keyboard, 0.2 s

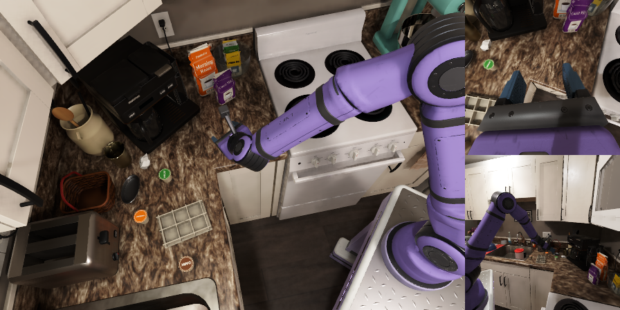R -79 709 491, -40 57 72, 80 -17 58, 66. Camera 950, -7 86 51, 100 8 0

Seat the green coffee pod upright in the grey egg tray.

> a46 f20 s3 k3 q6 l1
